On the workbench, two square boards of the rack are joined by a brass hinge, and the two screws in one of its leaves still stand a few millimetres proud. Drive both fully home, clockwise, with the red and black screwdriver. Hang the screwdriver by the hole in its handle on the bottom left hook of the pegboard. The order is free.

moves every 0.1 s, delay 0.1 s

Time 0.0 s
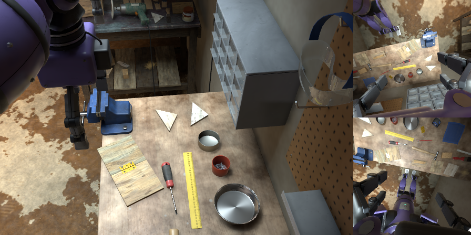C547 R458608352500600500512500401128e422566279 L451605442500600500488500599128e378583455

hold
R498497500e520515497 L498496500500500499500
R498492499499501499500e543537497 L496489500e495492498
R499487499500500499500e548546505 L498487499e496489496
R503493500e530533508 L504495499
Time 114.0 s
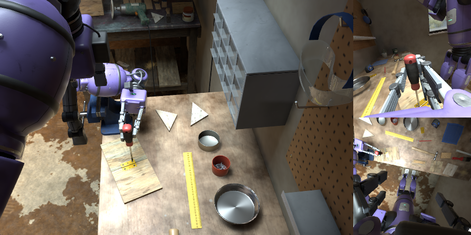C547 R458604352500600500512500401128e440583281 L457716438496509401400495504030e389684463

L499483498501482499500
L499486500500471500500
L499491502499465500500
L499495502499463500500
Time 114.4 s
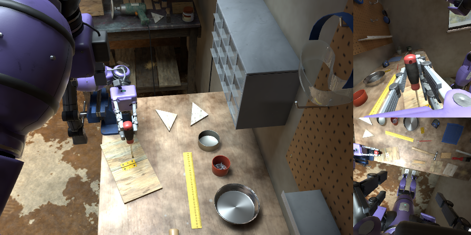C547 R458604352500600500512500401128e439582281 L458710436528510404404496472030e368681471

L499498501498463500500
L498501500498462500500
L496504499498458499500e424526473
L494505501498455498500e428547455
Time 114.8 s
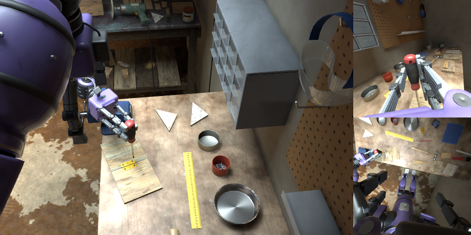C547 R458604353500600500512500401128e439582281 L458710436575510435435496424030e335678472

L493505503498454496500
L493506501499454495500
L494507497499454496500
L496507495499455497500e504567418
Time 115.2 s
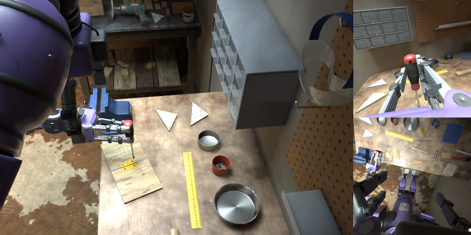C547 R458604353500600500512500401128e439582281 L455713436600504498498496400030e310701449

L498505494500457498500e524559420
L499502495500461498500e536552414
L500501495500472499500e533535429
L501502495500486500500e520516462
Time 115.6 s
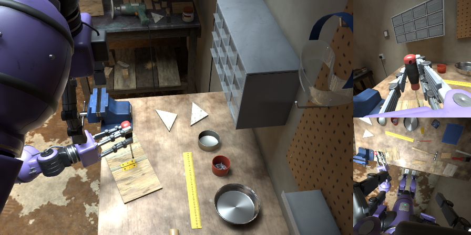C547 R458604352500600500512500401128e439582281 L454715434583501556556495417030e318727412

L501500498500495500500e509505487
hold
L500501500
hold
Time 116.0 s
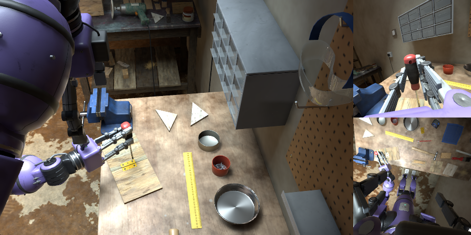C547 R458604353500600500512500401128e439582280 L454715434578501563563496422030e323731402

hold
hold
hold
L498500499
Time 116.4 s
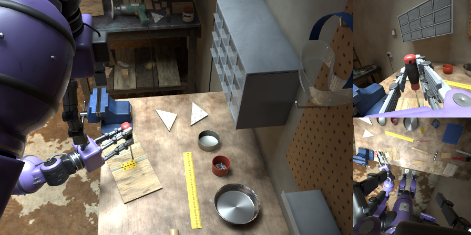C547 R458604352500600500512500401128e439582281 L454715434578501563563496422030e323731402

L497501498499500500500
L498502499
L499502500
L500503500
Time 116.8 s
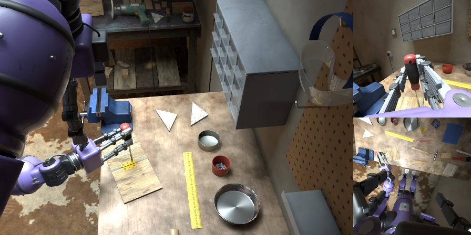C547 R458604352500600500512500401128e439582281 L453715433578501563563495422030e323731402

L500504500
L499504499499500501500
L498505499498502502500
L498506501498512502500
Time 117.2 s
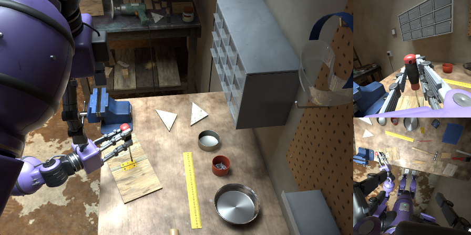C547 R458604352500600500512500401128e439582281 L453716433578501562562495422030e322731401

L498506504498525503500
L497506507499536503500e461455576
L498506507500542502500
L499506507500543503500
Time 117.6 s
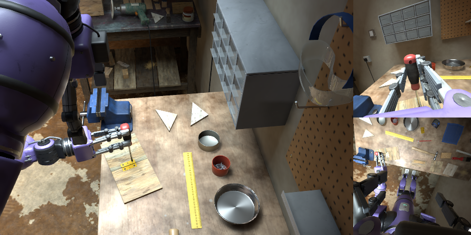C547 R458604352500600500512500401128e440583280 L452716435597501525525495403030e310720422

L501506507500542504500
L502506507501537504500e520463554
L502506506501531503500e529474542
L501506504501519502500e522484526
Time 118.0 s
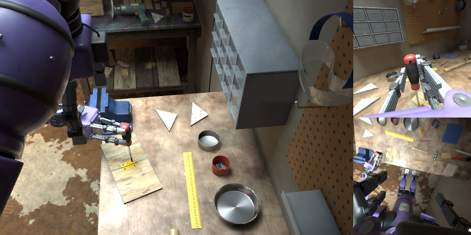C547 R458604352500600500512500401128e440583280 L452716437594502465465495406030e311702447

L500506502e509492511
L499506501502501502500e501496504
hold
hold
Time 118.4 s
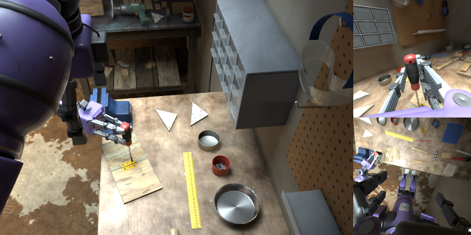C547 R458604352500600500512500401128e439582281 L453716438589502454454495411030e316699453

L500501500500496501500
L499497498500490499500
L499496496500481499500
L499496495500473500500
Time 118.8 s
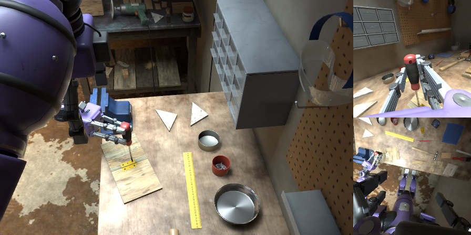C547 R459604353500600500512500401128e440583281 L453716438594502465465495407030e313700451

L499498494500465500500
L499498494500459499500e494544439
L501500494500456499500e513556425
L503501494500455500500e537554428
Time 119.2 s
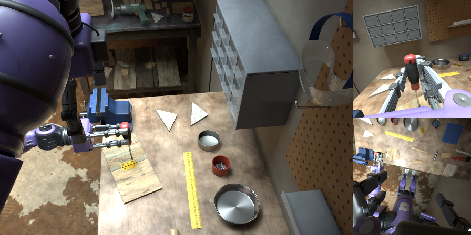C547 R458604353500600500512500401128e439582281 L452715435598501519519496402030e307712433

L504500494499455500500e555549426
L505497494499456499500e567541416
L504500494500459500500e572527417
L504501494500463500500e569513433
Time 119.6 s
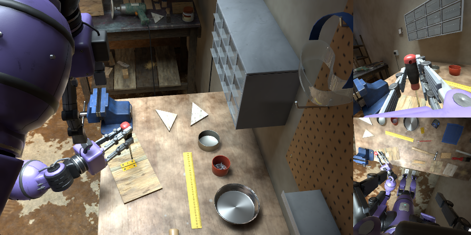C547 R458604353500600500512500401128e439582281 L454715433565501576576495435030e328733399

L504502496500472500500
L503503497499486500500
L501505499
L499505500498500500500
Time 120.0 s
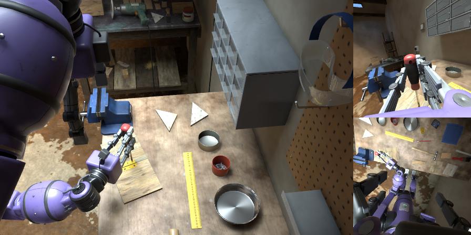C547 R459604352500600500512500401128e439582281 L455716432536502593593495464030e351736379

L499505500498505501500
L498506500498518502500
L497506502498531502500
L495506504499540502500
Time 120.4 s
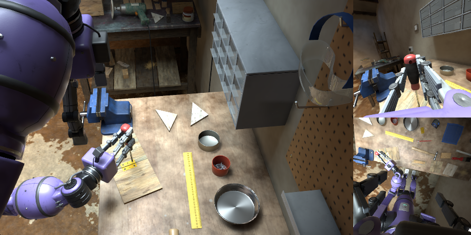C547 R459604352500600500512500401128e439582281 L454716432552502585585494448030e344736383

L496507504500545503500e425471575
L497507505500548503500e433459575
L497507506500549502500e449447584
L498506507500547502500
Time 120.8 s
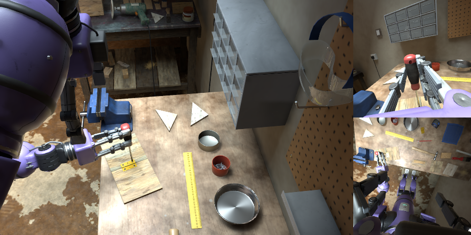C547 R458604352500600500512500401128e439582280 L453716434594502533533495406030e313725413

L500506508501544503500
L502506507501540503500
L503506506501536503500e531459557
L502506505501525503500e527472538
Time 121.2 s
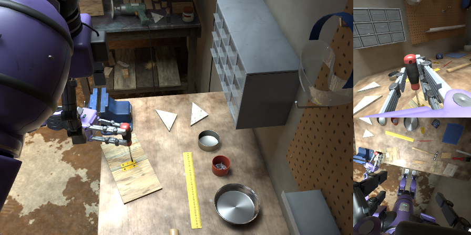C547 R458604353500600500512500401128e439582280 L453716437595502469469495405030e310701448

L500506503502510502500e513487516
hold
hold
L499505501
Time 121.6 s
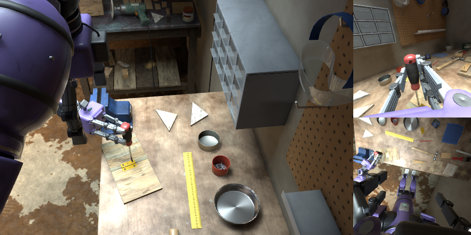C547 R458604352500600500512500401128e439582281 L453716438589502455455495411030e317695457

L500501500500497501500
L500497499500491500500
L499496496500482499500
L498496494500472499500
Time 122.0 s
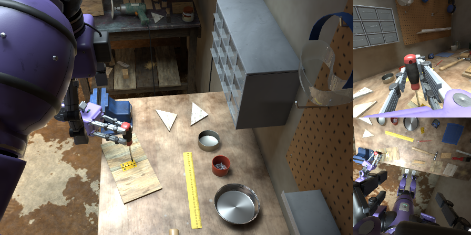C547 R459604353500600500512500401128e439582281 L453716438593502464464495407030e314696455

L498499493500463499500
L499500493500458499500e494556423
L502500493499455500500e516560414
L503499494499453500500e540554421
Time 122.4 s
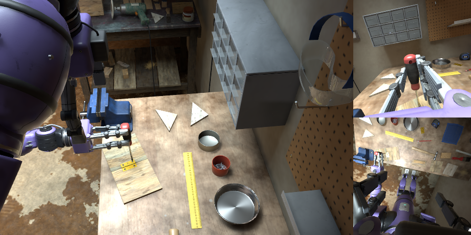C547 R458604352500600500512500401128e439582281 L453715435598502521521496402030e307714431

L504499494500453499500e559546423
L504498495500454499500e572537416
L504499494500458500500e575522421
L505502494500464500500
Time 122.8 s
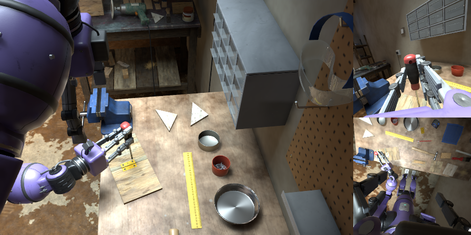C547 R458604353500600500512500401128e439582281 L454715433561501579579495439030e330734395

L504502495500476499500
L502504497499490500500
L500504499498499501500
L499505499497501501500
